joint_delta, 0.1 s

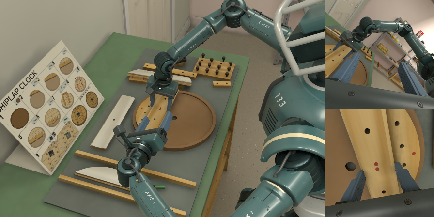R joints 102 27 -125 83 -78 60 -40, 540 -166 59, 8 0 -100, 100 0 8, 57. L joints 61 60 -67 101 -14 52 -60, 449 109 269, 0 -100 0, -87 1 50, 76. Torso joints 412. Base. Camera 158 858 1054, 25 -69 -68, -94 -33 -1

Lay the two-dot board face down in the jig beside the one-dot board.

R489498497496493490502490 B500500500
